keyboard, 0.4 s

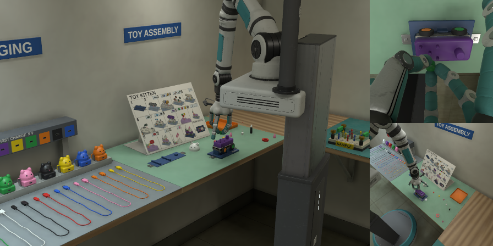R 170 695 2056, 0 100 0, 99 0 -12, 9, tips 0 -12 146, 93 -30 143, 7 10 147, -8 11 146, -93 -30 143. Base. Camera 811, 0 30 95, 100 0 0

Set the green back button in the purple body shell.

> a2 f11 s2 q1 x9 index -3 1 2 little 4 1 2
